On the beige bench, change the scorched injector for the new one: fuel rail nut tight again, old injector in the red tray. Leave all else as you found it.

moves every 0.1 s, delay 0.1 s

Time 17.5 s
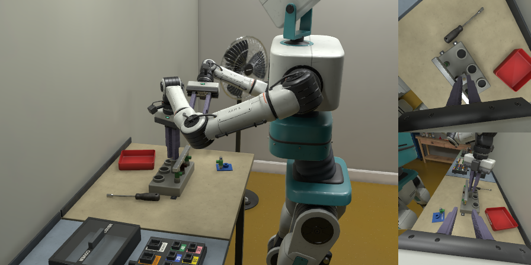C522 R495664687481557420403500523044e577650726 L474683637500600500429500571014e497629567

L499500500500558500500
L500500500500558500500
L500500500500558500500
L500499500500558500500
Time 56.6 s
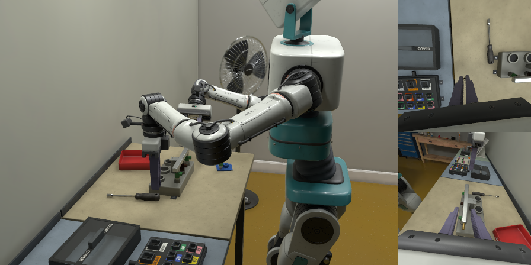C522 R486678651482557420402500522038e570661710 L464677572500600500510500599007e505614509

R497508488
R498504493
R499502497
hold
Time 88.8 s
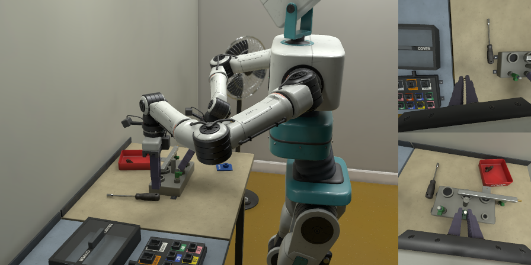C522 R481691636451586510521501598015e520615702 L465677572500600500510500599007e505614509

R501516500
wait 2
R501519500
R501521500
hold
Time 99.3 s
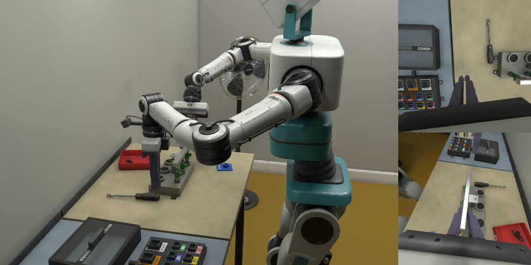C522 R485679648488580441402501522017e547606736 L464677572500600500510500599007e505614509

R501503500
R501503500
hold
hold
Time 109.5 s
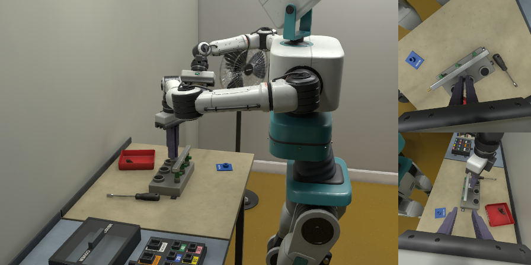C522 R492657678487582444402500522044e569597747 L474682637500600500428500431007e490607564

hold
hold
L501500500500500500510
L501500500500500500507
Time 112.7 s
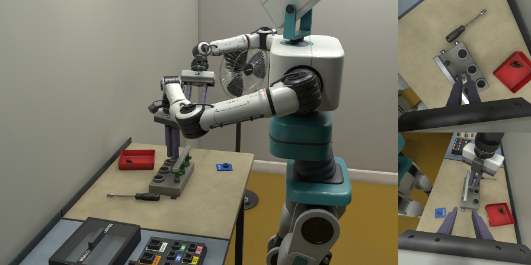C522 R492657678487582444402500522044e569597747 L474682637500600500409500542014e494621565

L500500500500488500500
hold
L500500500500500500500
hold
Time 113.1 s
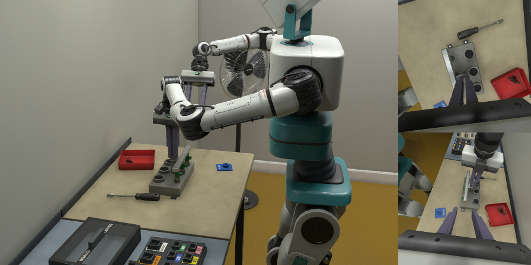C522 R492657678487582444402500522044e569597747 L474682637500600500405500532007e494621565

L500500500500504500500
L500500500500524500500
L500500500500546500500
L500500500500556500500
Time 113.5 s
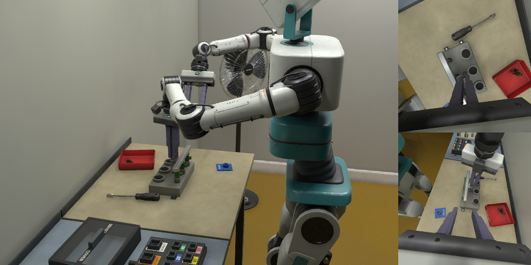C522 R492657678487582444402500522044e569597747 L474682637500600500422500563007e493620565

L499500500500558500500
L499500500500558500500
L499500501500558500500
L499500501500558500500
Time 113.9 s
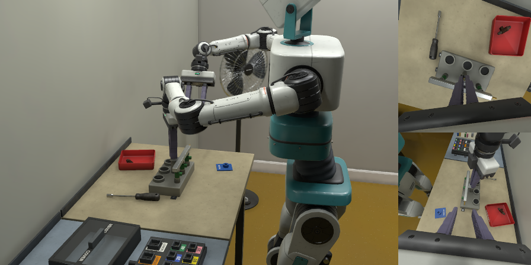C522 R492657678487582444402500522044e569597747 L474682637500600500487500599007e493617565

L499500501500558500500
L499500501501558500500
L499500501501558500500
L499500501500558500500
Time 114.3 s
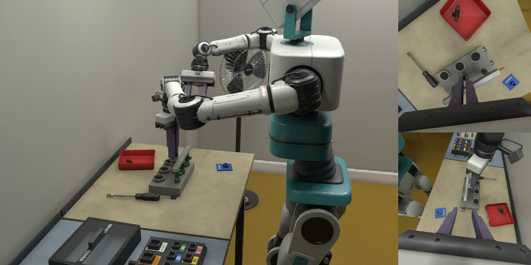C522 R492657678487582444402500522044e569597747 L474682637500600500575500566007e492613564

L499500501501558500500
L500500501501558500500
L500500501500558500500
L500500501501559500500
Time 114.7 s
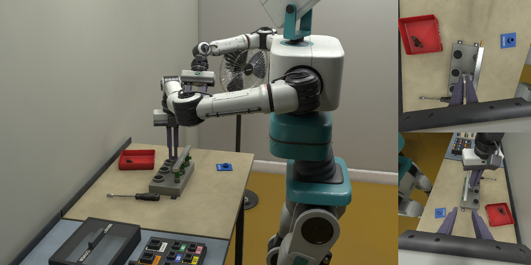C522 R492657678487582444402500522044e569597747 L474682637500600500600500496007e491611564

L500500501501559500500
L500500501500558500500
L500500501500558500500
L500500501500558500500
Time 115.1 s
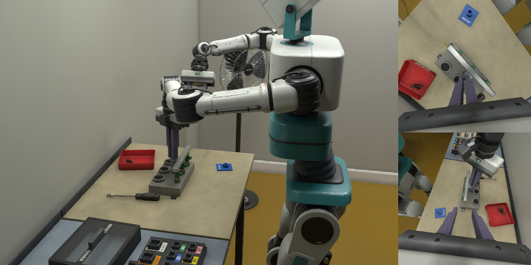C522 R492657678487582444402500522044e569597747 L474682637500600500561500421007e491609564

L500500501500558500500
L500500501500558500500
L500500501500558500500
L500500501500558500500
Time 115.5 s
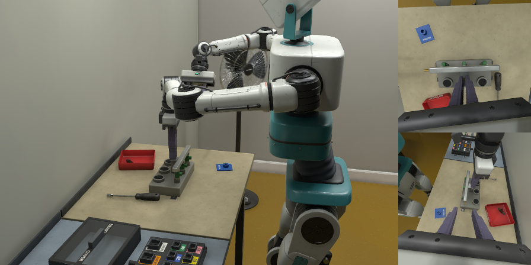C522 R492657678487582444402500522044e569597747 L474682637500600500478500402007e490607564

L500500501500554500510
L500500500500534500507
L500500500500513500500
hold
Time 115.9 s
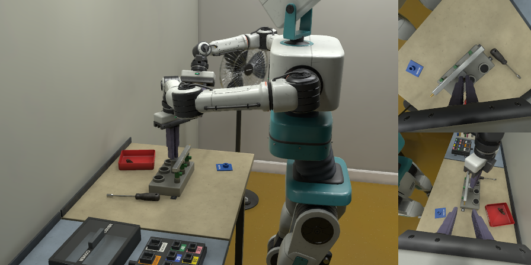C522 R492657678487582444402500522044e569597747 L474682637500600500425500434017e490606565

L500500500500496500500
L500500500500475500500
L500500500500454500500e501507499
L500500500500444500500
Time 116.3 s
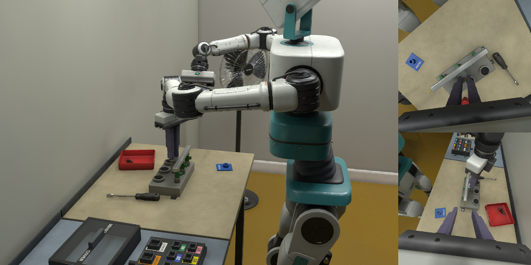C522 R492657678487582444402500522044e569597747 L474682638500600500452500412014e490607565

L500500499500442500500
L500501500500441500500
L500500500500441500500
L500500500500442500500
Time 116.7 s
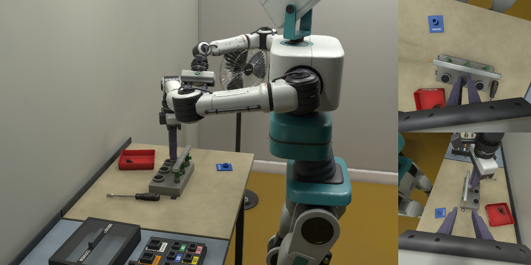C522 R492657678487582444402500522044e569597747 L474682637500600500526500404014e491609564

L500500500500442500500
L500500500500442500500
L500500500501442500500
L500500500501442500500
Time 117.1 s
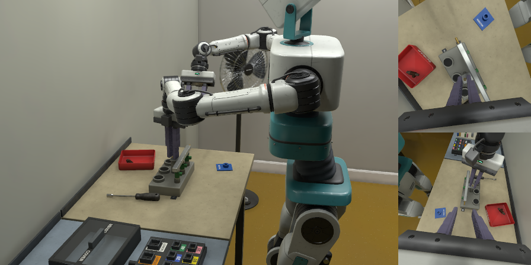C522 R492657678487582444402500522044e569597747 L474682637500600500591500458014e491610565

L500500500500442500500
L500500500499442500500
L500500500500442500500
L500500500500442500500
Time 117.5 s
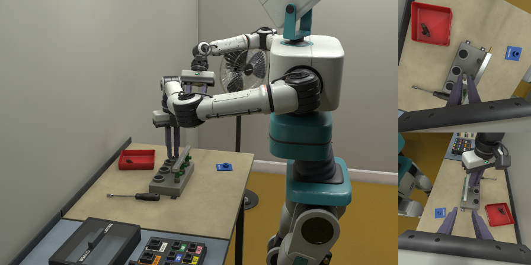C522 R492657678487582444402500522044e569597747 L474682637500600500585500552014e491613564

L500500500500442500500
L500500500500442500500
L500500500500442500500e503510500
L500500500500442500500
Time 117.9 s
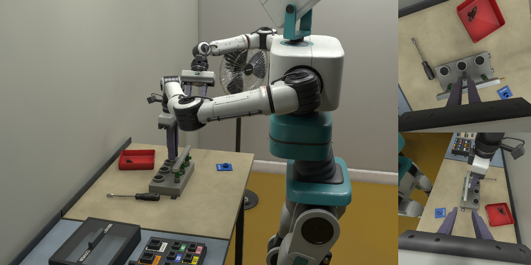C522 R492657678487582444402500522044e569596747 L474682637500600500515500599014e492616564

L501501500500442500500
L500501500500442500500
L500500500499442500500
L500500500499442500500
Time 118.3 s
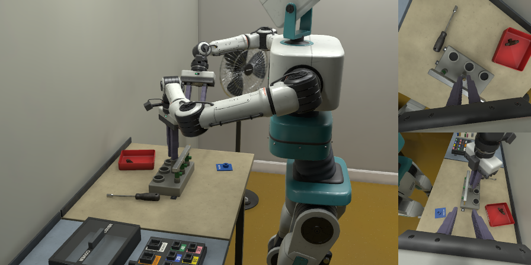C522 R492657678487582444402500522044e569596747 L474682637500600500434500575014e493619565

L500500501500446500500
L500500500500466500500
L500500500500488500500
L500500500500498500500
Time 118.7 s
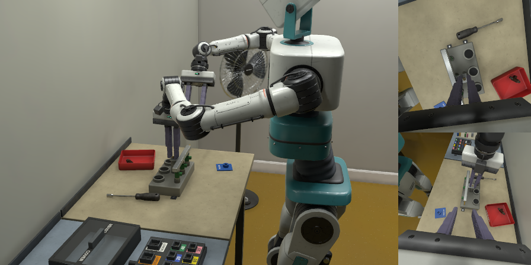C522 R492657678487582444402500522044e569596747 L474682638500600500405500532014e494621565

hold
L500500499500500500486
hold
L500500500
hold
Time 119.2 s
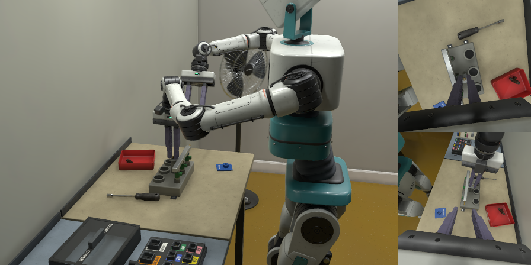C522 R492657678487582444402500522044e569596747 L474682637500600500405500532008e494621565

L500500501500504500500
L500500501500525500500
L500500500500546500500
L500500500500556500500
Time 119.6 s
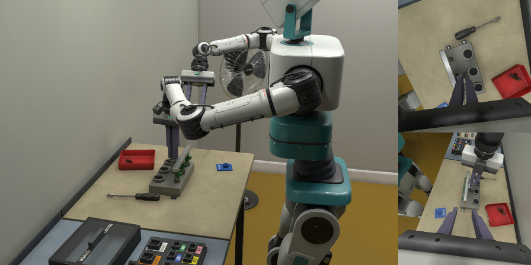C522 R492657678487582444402500522044e569596747 L474682637500600500411500546007e494621565

L500500501500558500500
L500500501500558500500
L500500501500558500500
L499500501500558500500
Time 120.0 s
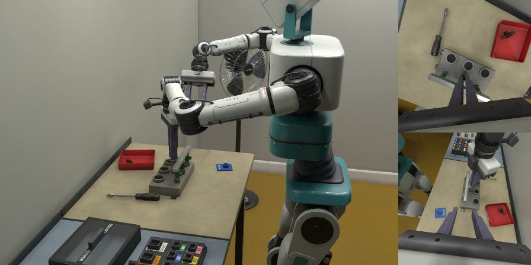C522 R492657678487582444402500522044e569596747 L474682637500600500487500599007e492616565

L499500501500558500500
L499500501500558500500
L500500501501558500500
L500500501501558500500
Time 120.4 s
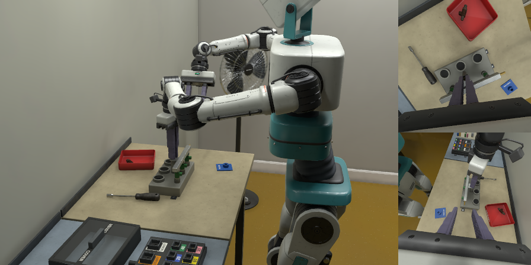C522 R492657678487582444402500522044e569596747 L474682637500600500568500574007e492613564

L500500501500558500500
L500500501500559500500
L500500501500559500500
L500500501500558500500
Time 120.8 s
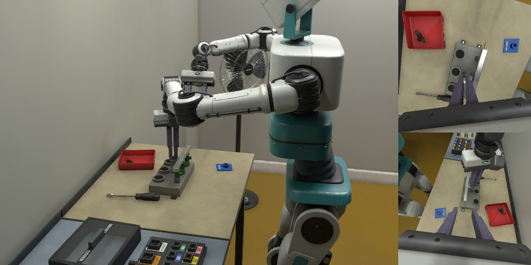C522 R492657678487582444402500522044e569596747 L474682637500600500600500495007e491611564

L500500501500558500500
L500500501500558500500
L500500501500558500500
L500500501500558500500
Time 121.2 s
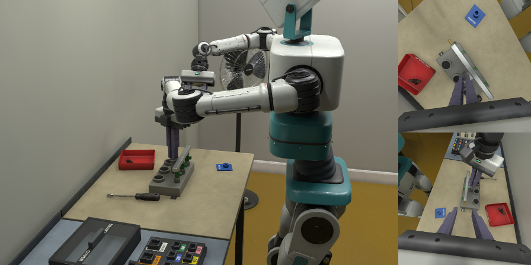C522 R492657678487582444402500522044e569596747 L474682637500600500561500421007e491608564

L500500501500558500500
L500500501500558500500
L500500501500558500500
L500500501500558500500
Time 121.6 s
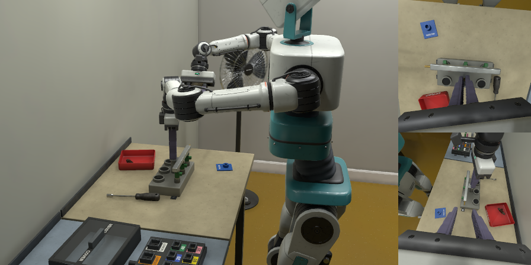C522 R492657678487582444402500522044e569596747 L474682637500600500478500402007e490607564

L500500501500555500510
L500500501500534500507
L500500501500512500500
hold
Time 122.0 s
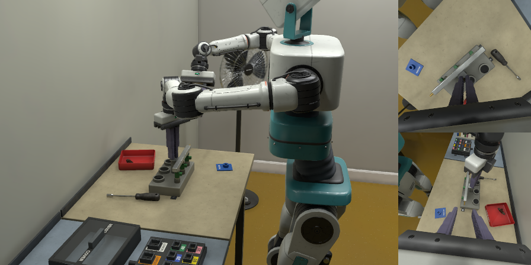C522 R492657678487582444402500522044e569596747 L474682637500600500426500433007e490606564

L500500500
hold
L500500499500496500500
L500500500500476500500e501506499
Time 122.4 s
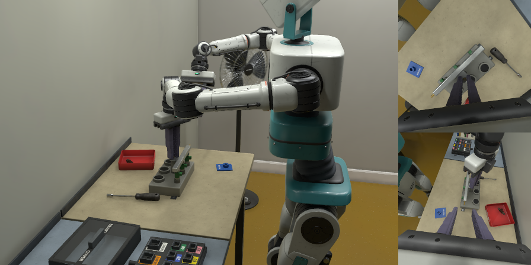C522 R492657678487582444402500522044e569596747 L474682638500600500425500434014e490606564

L500500500500454500500
L500500500500444500500
L500500500500442500500
L500500500500442500500
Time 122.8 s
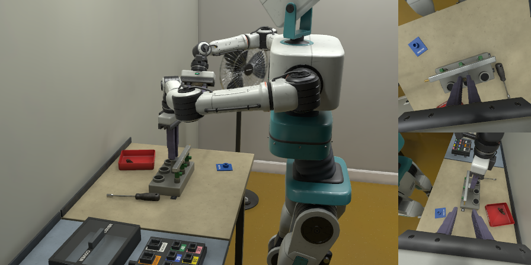C522 R492657678487582444402500522044e569596747 L474682637500600500482500402014e491608564

L500500500500442500500
L500500500500442500500
L500500500500442500500
L500501500500442500500
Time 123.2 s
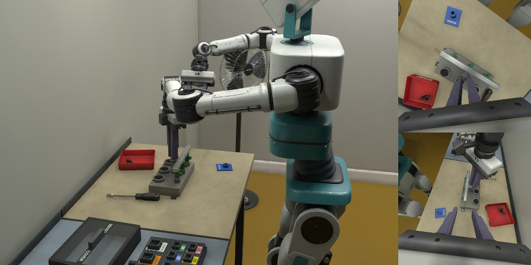C522 R492657678487582444402500522044e569596747 L474682637500600500555500417014e491609565

L500500500501441500500
L500500500501441500500
L500500500500442500500
L500500500500442500500
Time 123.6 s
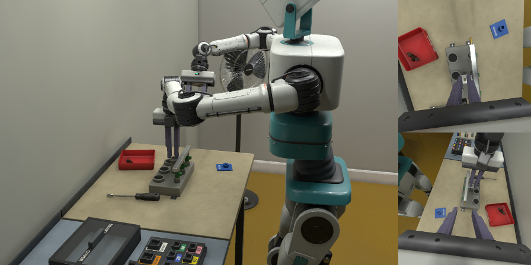C522 R492657678487582444402500522044e569596747 L474682637500600500600500500014e491612564

L500500500500442500500
L500500500500442500500
L500500500500442500500
L500500500500442500500
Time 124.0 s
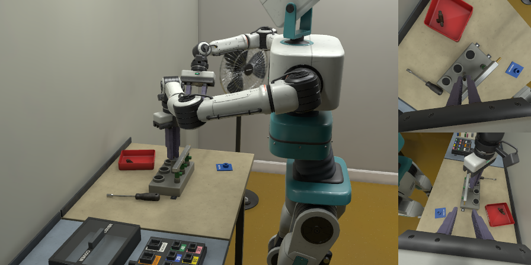C522 R492657678487582444402500522044e569596747 L474682638500600500564500577014e492614564

L500500500500442500500
L500500500500442500500
L501500500500442500500
L500500500500442500500
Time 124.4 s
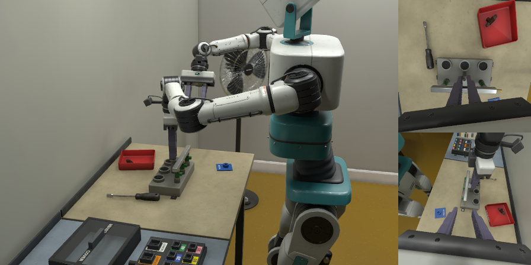C522 R492657678487582444402500522044e569596747 L474682637500600500482500598014e493617564

L500500500500442500500
L500500500500442500500
L500501500500446500486
L500500500500466500500
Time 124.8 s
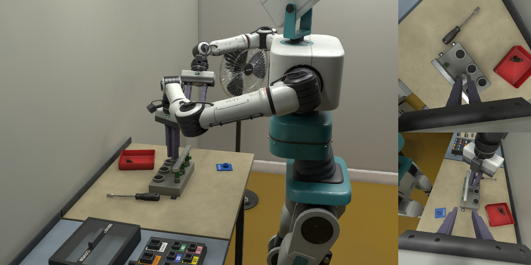C522 R492657678487582444402500522044e569596747 L474682637500600500414500551014e494620565

hold
hold
L500500500500500500500
hold
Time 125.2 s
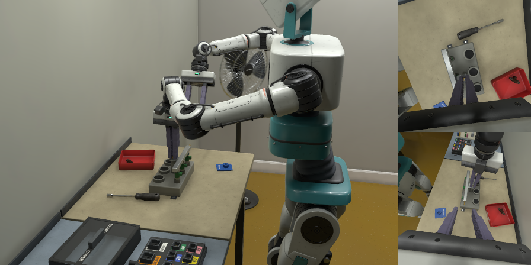C522 R492657678487582444402500522044e569596747 L474682637500600500405500533007e494620565

L500500500500504500500
L500500500500524500500
L500500500500546500500e498497501
L500500500500556500500
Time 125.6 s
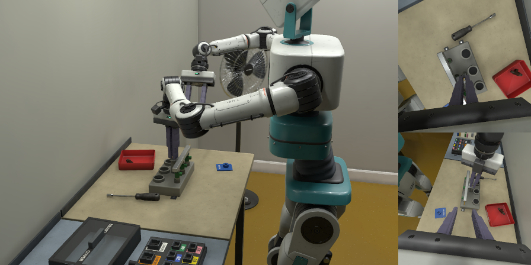C522 R492657678487582444402500522044e569596747 L474682637500600500422500563007e493620565

L500500500500558500500
L500500501500558500500
L499500501500558500500
L499500501500558500500
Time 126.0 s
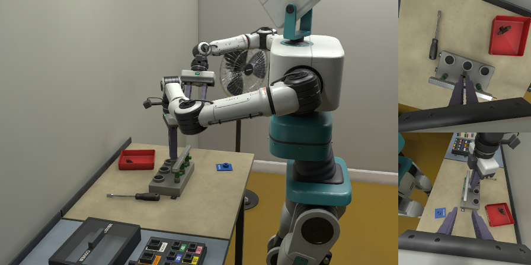C522 R492657678487582444402500522044e569597747 L474682637500600500498500600007e492616564

L499500501500558500500
L499500501500558500500
L499500501501558500500
L500500501501558500500
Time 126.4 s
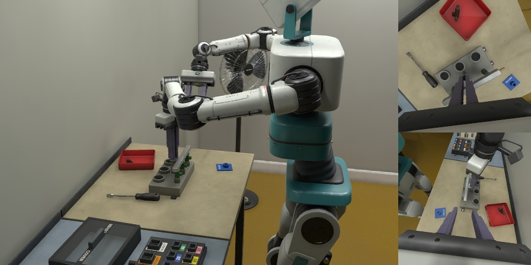C522 R492657678487582444402500522044e569597747 L474682637500600500568500574007e492614564

L500500501500558500500
L500500501500558500500
L500500501501558500500
L500500501501558500500
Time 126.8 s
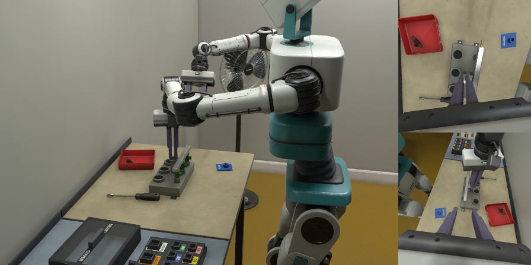C522 R492657678487582444402500522044e569597747 L474682637500600500600500496007e491611564

L500500501500559500500
L500500501500559500500
L500500501500558500500
L500500501500558500500
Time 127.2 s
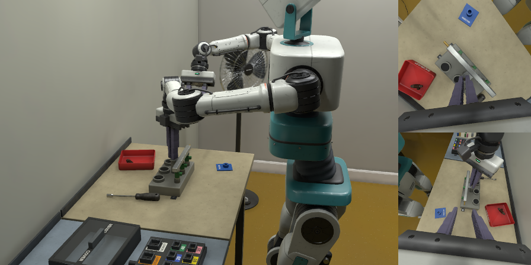C522 R492657678487582444402500522044e569597747 L474682637500600500552500414007e491609564

L500500501500558500500
L500500501500558500500
L500500501500558500500
L500500501500558500500
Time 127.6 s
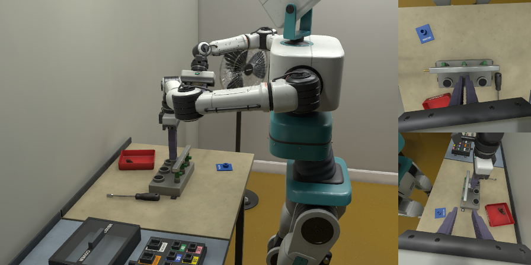C522 R492657678487582444402500522044e569597747 L474682637500600500468500405007e490607564

L500500501500554500500
L500500501500534500500
L500500501500513500500
hold
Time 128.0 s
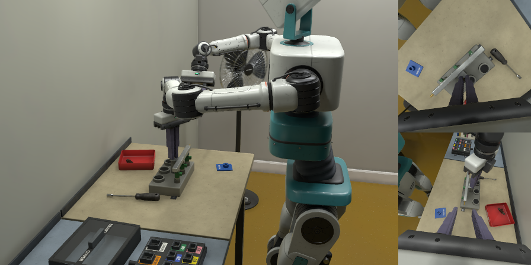C522 R492657678487582444402500522044e569597747 L474682637500600500425500434007e490606564

hold
L500500501500499500510
L500500501500499500508
hold
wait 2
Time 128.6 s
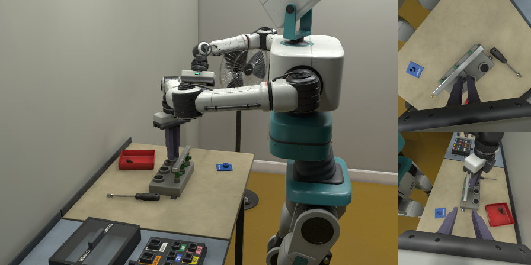C522 R492657678487582444402500522044e569597747 L474682638500600500424500435015e490606564

hold
L500501499500496500500
L500501499500476500500
L500500500500454500500
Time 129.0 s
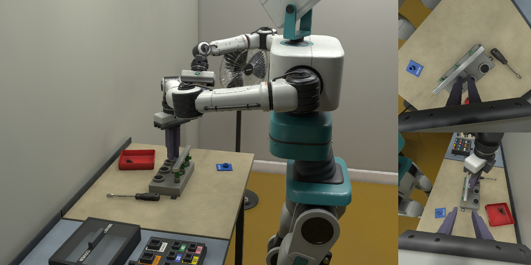C522 R492657678487582444402500522044e569597747 L474683637500600500435500424015e490607564

L500499500500444500500
L500500500500442500500
L500500500500442499500
L500500500500442499500e501506500
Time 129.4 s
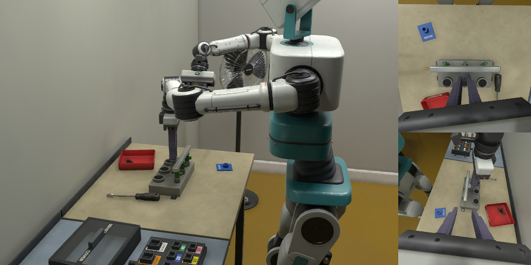C522 R492657678487582444402500522044e569597747 L474682637500600500504500400015e490607564

L500500500500442500500
L500500500500441500500
L500500500500441500500
L500501499500442500500
